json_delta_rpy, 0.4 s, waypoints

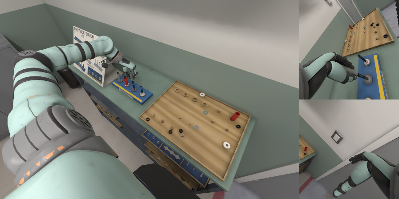R 405 -350 507, 0 0 -100, 100 0 0, 81, tips 13 -10 103, 18 89 104, 3 90 105. L 428 498 130, 0 0 -100, -61 79 0, 10, tips 13 -27 105, 20 -51 105, 5 -48 106. Base. Head 40 47. Camera 98 52 582, 45 44 -77, 64 -76 -6

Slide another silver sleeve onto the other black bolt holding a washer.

{"right": {"position": {"x": -0.1, "y": 0.1, "z": 0.0}, "rotation": {"roll": 0.1, "pitch": 0.0, "yaw": 0.0}}, "left": {"position": {"x": -0.3, "y": -0.2, "z": -8.6}, "rotation": {"roll": 1.0, "pitch": -1.1, "yaw": 0.0}, "grip": 0.00, "thumb": {"thumb_x": 0.3, "thumb_y": -5.0, "thumb_z": -1.3}, "index": {"index_x": -0.8, "index_y": 1.8, "index_z": 0.3}, "middle": {"middle_x": -0.4, "middle_y": 3.2, "middle_z": -1.3}}, "base": {"forward": 0.1, "left": -0.2, "turn_left": 0.0}}
